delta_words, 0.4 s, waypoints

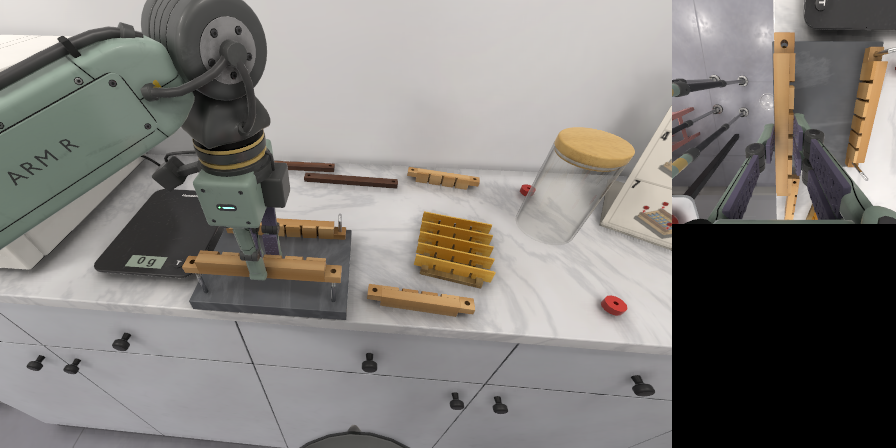R -97 305 265, 0 100 0, 8 0 100, 19. Base. Head 9 43. Camera 412, 0 68 73, 100 0 0

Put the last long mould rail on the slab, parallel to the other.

R down 13 tipnear 1 close 19 B500500500
